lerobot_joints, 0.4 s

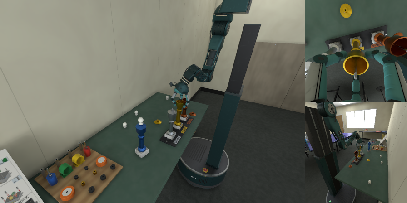R joints -84 14 104 -23 -84 -148, 165 414 212, 1 0 -100, -67 -74 0, 53, tips 0 -35 152, 30 17 152, -30 17 152. Torso joints 839. Base. Camera -158 1252 697, 48 -74 -47, -83 -55 1
{"j1.pos": -84.3, "j2.pos": 13.9, "j3.pos": 104.2, "j4.pos": -23.0, "j5.pos": -84.4, "j6.pos": -148.2, "grip.pos": 36, "thumb_x.pos": 0.0, "thumb_y.pos": -35.1, "thumb_z.pos": 151.8, "index_x.pos": 29.9, "index_y.pos": 17.3, "index_z.pos": 151.8, "middle_x.pos": -29.7, "middle_y.pos": 17.2, "middle_z.pos": 151.8, "t1.pos": 838.7, "forward.pos": 0.0, "left.pos": 0.0, "turn_left.pos": 0.0}

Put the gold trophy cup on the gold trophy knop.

{"j1.pos": -84.3, "j2.pos": 13.9, "j3.pos": 104.1, "j4.pos": -23.0, "j5.pos": -84.4, "j6.pos": -148.2, "grip.pos": 42, "thumb_x.pos": 0.0, "thumb_y.pos": -39.7, "thumb_z.pos": 151.9, "index_x.pos": 32.8, "index_y.pos": 19.0, "index_z.pos": 151.9, "middle_x.pos": -34.0, "middle_y.pos": 19.6, "middle_z.pos": 151.8, "t1.pos": 838.7, "forward.pos": -0.2, "left.pos": 0.0, "turn_left.pos": 0.0}
